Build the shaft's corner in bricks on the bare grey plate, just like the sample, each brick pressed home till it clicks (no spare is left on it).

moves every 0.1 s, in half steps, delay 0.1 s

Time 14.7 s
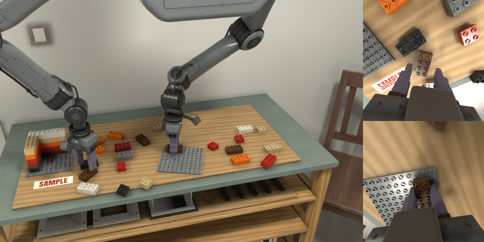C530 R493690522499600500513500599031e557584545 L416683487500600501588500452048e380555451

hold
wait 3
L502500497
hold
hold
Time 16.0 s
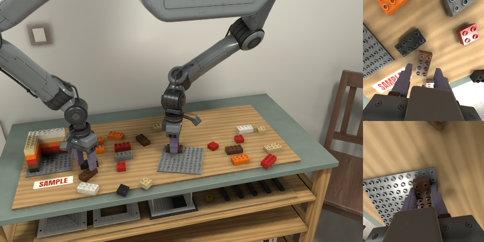C530 R493691522499600500513500599031e558584545 L417683487500600501588500452048e380555451

hold
R510512499500500496510
R504504498500500496516
R501502498
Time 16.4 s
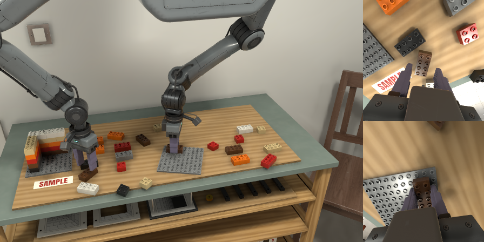C530 R493691522499600500513500599031e558584545 L417683487500600501588500452048e380555451

R501500498 L500500500
hold
hold
R500502500500500500500
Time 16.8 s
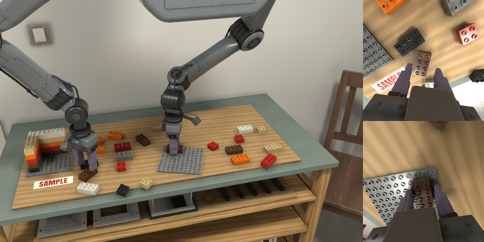C530 R493691522500600500513500599047e557584544 L417683487500600501588500452048e380555451

R500498500 L500502500
R502486501 L499514502498502499500
R502472501 L499526502498504499500
R504466500 L499530502
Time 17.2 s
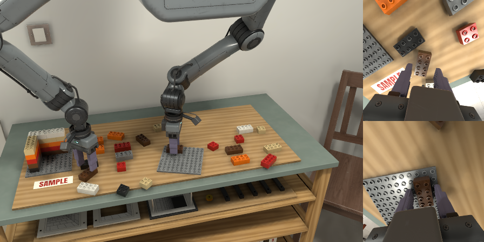C530 R493689522500600500513500599047e559584545 L417685487500600500587500451048e381557452

R513468501500498500500 L500530500e510520511
R542482501500492500500e537492521 L500526500
R577496502500486500500e560486529 L501518503502500501460
R610502501500480500500e587476534 L503510499500500500460
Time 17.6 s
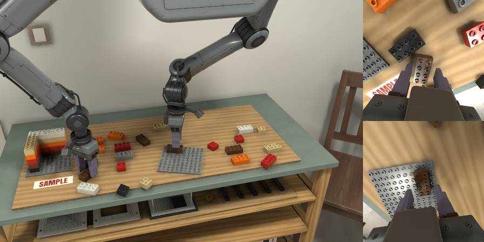C530 R497683522500600500510500600047e564583548 L416690487500600500587500450048e382560453

R635502500500476500500e603466535 L502504497500500500460
R644500501500476500500e609456534 L500500500
R642500500500476500500e603450528 L500500500500500500460
R629502499500478500500e590450519
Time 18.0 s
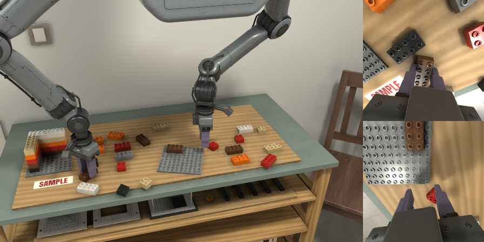C530 R525683522500600500493500600047e585575556 L417692487500600500587500450031e383561453

R609502500498480499500 L500500500
R571502500500486500500
R537502502500494500500e532488494
R513500499
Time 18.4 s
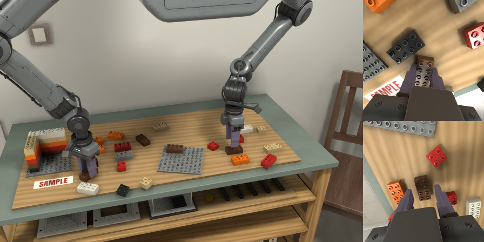C530 R549683522500600500479500598047e601566558 L417692487500600500587500450030e383561453

R503500499
hold
hold
hold
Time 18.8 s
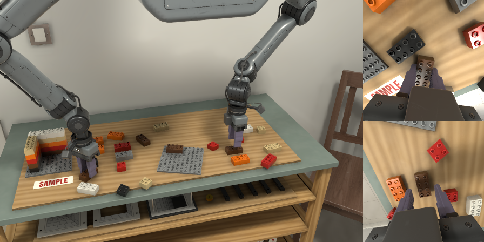C530 R551683522500600500478500598047e604566558 L417692487500600500587500450030e383561453

hold
hold
hold
L497500501
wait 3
L500488500
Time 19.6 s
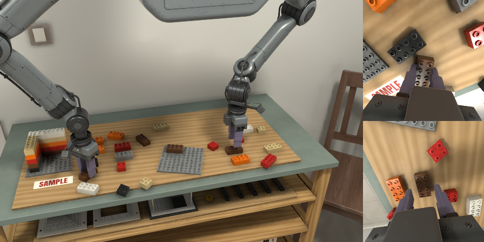C530 R551683522500600500478500598047e603566558 L416692487500600500587500450030e383561453

L502472501
L502458501
L508454503500504500500
L533470511500512500500
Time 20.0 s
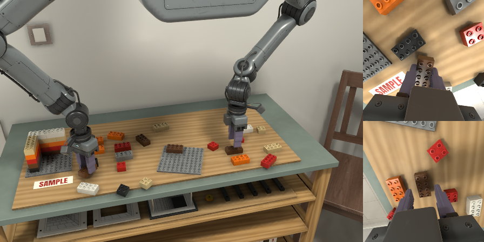C530 R551683522500600500478500598047e603566558 L417686487500600500587500450030e381557452

L562488522500522500500
L595498534500534500500
L618502542500542500500
L629502546499546502500
